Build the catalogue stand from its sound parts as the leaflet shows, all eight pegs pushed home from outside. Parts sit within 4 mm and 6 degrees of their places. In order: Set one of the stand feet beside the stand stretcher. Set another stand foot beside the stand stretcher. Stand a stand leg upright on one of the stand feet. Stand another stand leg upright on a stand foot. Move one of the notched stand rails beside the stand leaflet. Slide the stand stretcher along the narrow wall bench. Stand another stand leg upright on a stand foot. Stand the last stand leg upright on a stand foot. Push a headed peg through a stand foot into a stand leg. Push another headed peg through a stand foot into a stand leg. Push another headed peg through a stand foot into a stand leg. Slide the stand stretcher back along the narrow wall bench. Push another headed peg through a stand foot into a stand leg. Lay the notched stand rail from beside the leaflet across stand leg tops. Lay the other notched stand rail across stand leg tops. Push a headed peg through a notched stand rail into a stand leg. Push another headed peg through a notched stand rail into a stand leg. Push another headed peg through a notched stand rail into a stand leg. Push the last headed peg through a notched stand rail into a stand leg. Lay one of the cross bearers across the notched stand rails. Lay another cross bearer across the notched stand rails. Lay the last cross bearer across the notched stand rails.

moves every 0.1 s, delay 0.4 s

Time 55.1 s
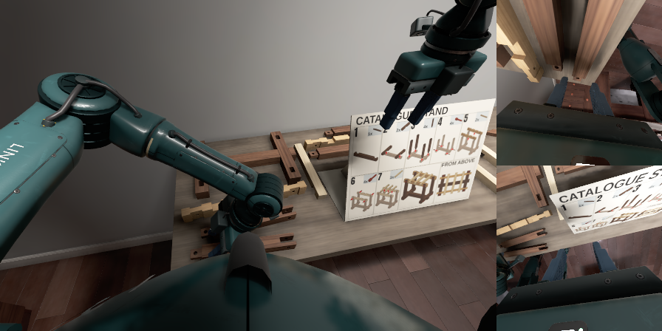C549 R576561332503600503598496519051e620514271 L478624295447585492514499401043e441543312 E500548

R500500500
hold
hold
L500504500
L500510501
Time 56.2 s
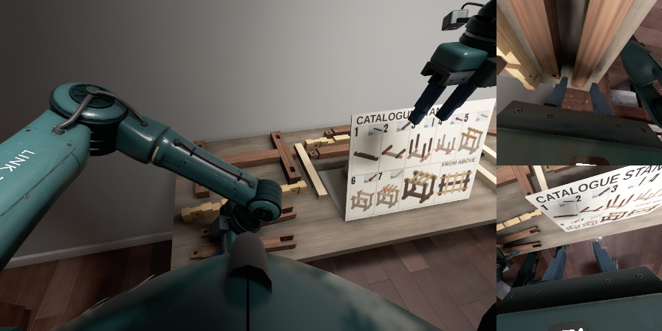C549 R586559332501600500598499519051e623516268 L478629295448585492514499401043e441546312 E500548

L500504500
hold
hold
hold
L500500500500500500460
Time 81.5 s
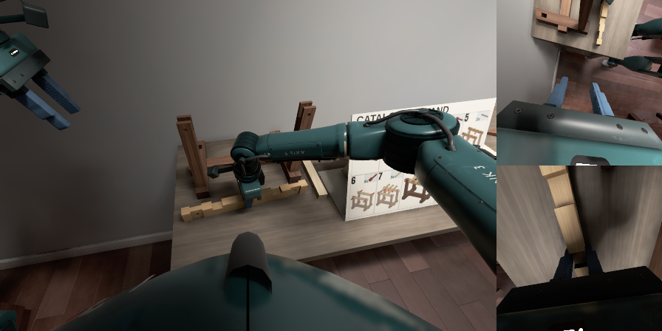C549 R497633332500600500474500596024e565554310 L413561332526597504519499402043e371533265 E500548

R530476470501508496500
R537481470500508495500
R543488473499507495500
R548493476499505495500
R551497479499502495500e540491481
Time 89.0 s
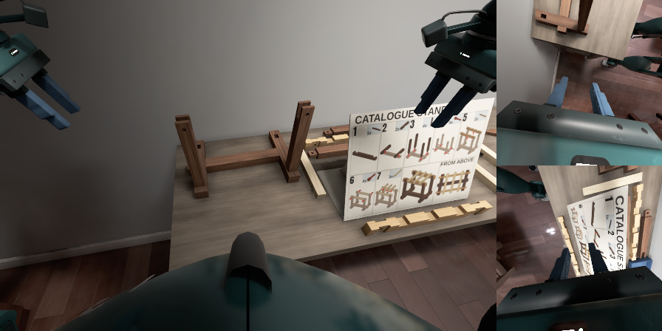C549 R586559332500600500482500598035e623523270 L413561332526597504519499402043e370533265 E500548

B491466495
B491466495
B491467495
B491469495
B492473496
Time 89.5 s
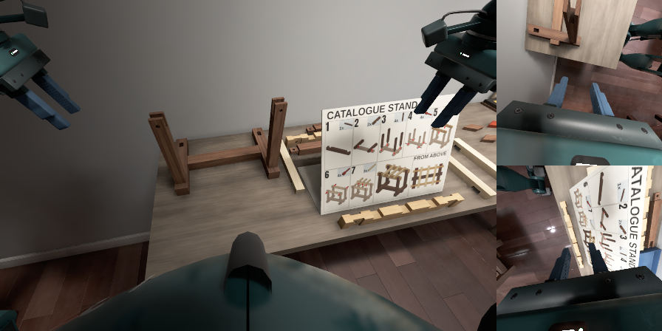C549 R586559332500600500482500598035e622523270 L413561332526597504519500402043e369533266 E500548

B494478497
B496484497
B498490498
hold
B504496499
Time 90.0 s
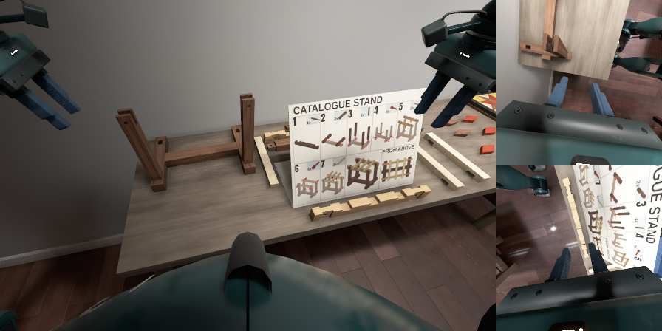C549 R586559332500600500482500598035e622523270 L413560332525597505519500402043e369533266 E500548

B510489498
B516481496
B522474495
B526470494
B528467494
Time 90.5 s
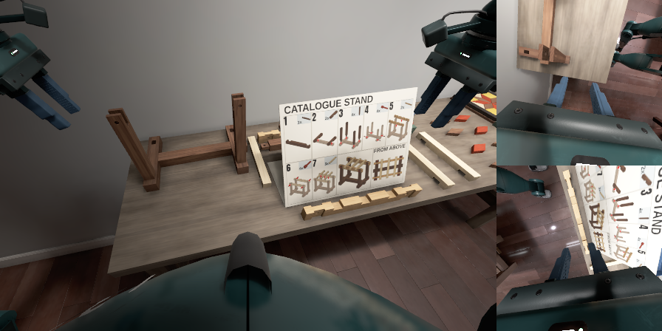C548 R586559332500600500482500598035e624523269 L413561333526597505519500402043e371533265 E500548

B528467494
B527469494
B523473494
B519477495
B514484497
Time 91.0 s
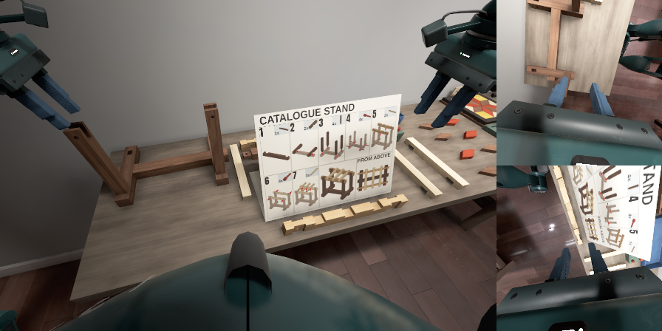C549 R586559332500600500482500598035e624523269 L413561332526597504519500402043e371533265 E500548

B508492499
hold
hold
hold
hold
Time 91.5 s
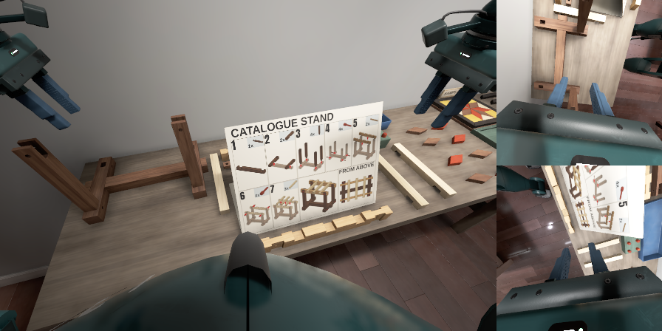C549 R586559332500600500482500598035e623523269 L413560332525597504519499402043e370533265 E500548

hold
hold
hold
L501505503499500501508
L501512507498499503500
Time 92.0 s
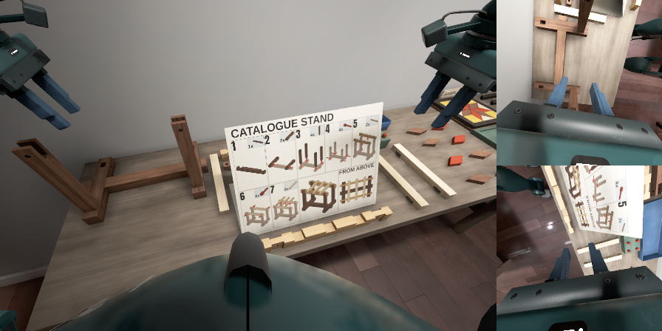C549 R586559332500600500482500598035e623523269 L413561332526597504519500402043e370533265 E500548

L502524512497498506500
L504534516497497509500
L505542519496497512500
L506547520496497513500
L506550520497497513500
L504551519498497514500e518509526
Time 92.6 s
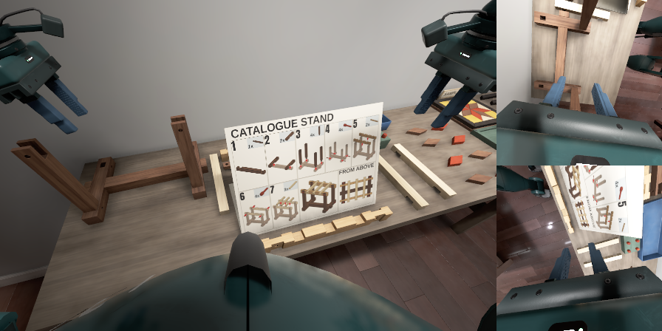C549 R586559332500600500482500598035e624523270 L414564334523597503520498402051e372534269 E500548

L503551519498498514500
L502550519498499513500
L500551518498499511500
L499549517499499510500
L500542513500500507500
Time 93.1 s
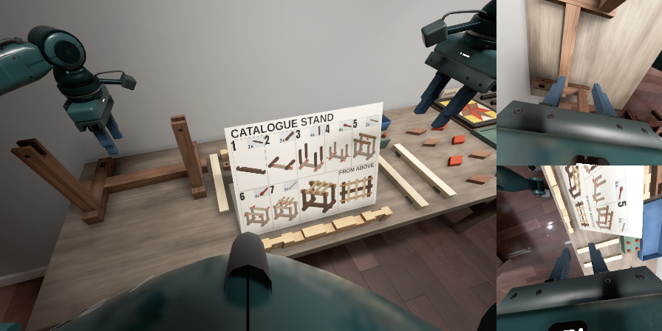C549 R586559332500600500482500598035e624523269 L417592345497600496526497404051e381539283 E500548

L500533508500500504500
L499521504500500502500
L500511502e504501503
L500504501
hold
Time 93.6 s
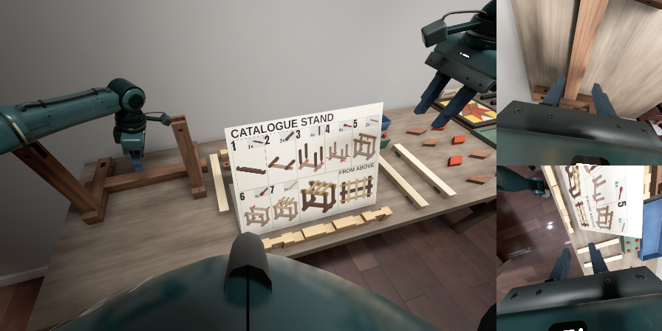C549 R586559332500600500482500598035e624523269 L417618354478597492528499404051e393549294 E500548

hold
L500505500
L501510500
L501516500
L500519500500500501500
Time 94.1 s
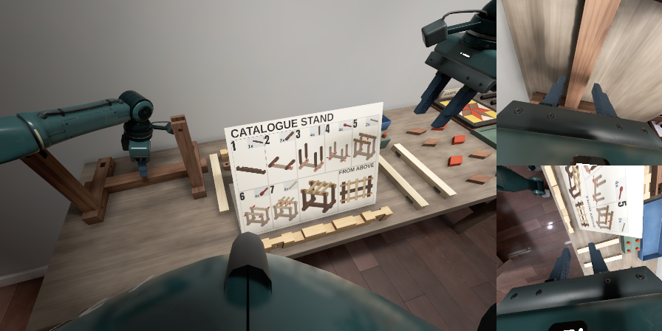C549 R586559332500600500482500598035e624523269 L417625356476597492528499404051e396551296 E500548

L500520500
L500518500
L500513500
L500508500
L499503500
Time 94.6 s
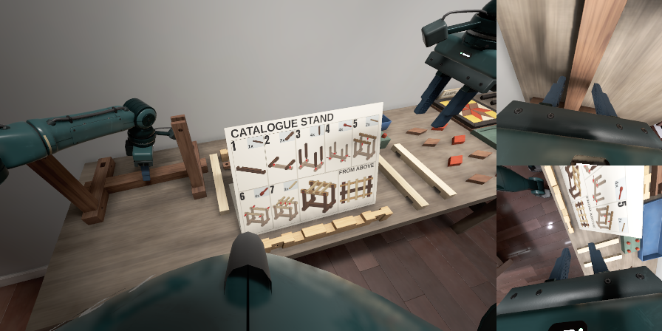C549 R586559332500600500482500598035e624523269 L417630356476597492528499404051e397554297 E500548

hold
hold
hold
L500500500500500500460
L500500500500500500460
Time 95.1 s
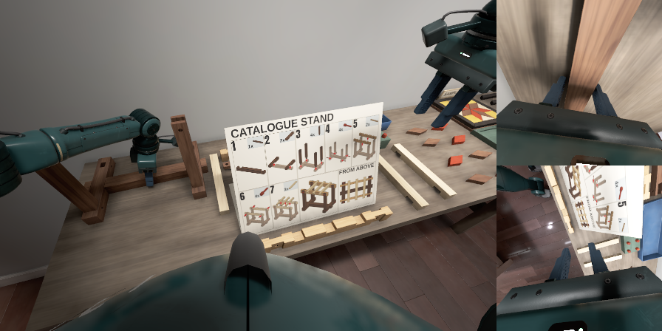C549 R586559332500600500482500598035e624523270 L417637356475597492528499404051e399557297 E500548

L500500500500500500460
L500500500500500500460
L500500500500500500490
L500500500500500500490
L500500500500500500490
L500499500
